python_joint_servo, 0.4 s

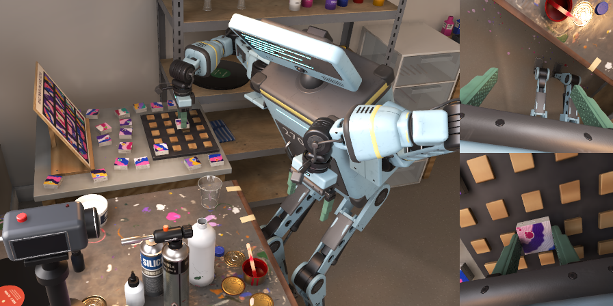R joints 123 117 -99 134 -96 85 38, 250 -498 60, 1 0 -100, -35 -94 0, 45. L joints 10 135 39 140 127 -65 65, 324 219 212, 0 -2 -100, 0 -100 2, 110. Torso joints 354. Base. Camera 1082 816 1026, -52 -63 -58, -80 60 5
right.servo_j([2.139, 2.043, -1.732, 2.347, -1.680, 1.480, 0.671])
right.gripper.move(0.045)
left.servo_j([0.177, 2.362, 0.684, 2.438, 2.215, -1.128, 1.137])
left.gripper.move(0.110)
torso.move(0.354)
base.move(0.000, 0.000, 0.000)

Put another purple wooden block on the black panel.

right.servo_j([2.122, 2.083, -1.728, 2.380, -1.691, 1.476, 0.655])
right.gripper.move(0.033)
left.servo_j([0.179, 2.362, 0.685, 2.438, 2.216, -1.129, 1.137])
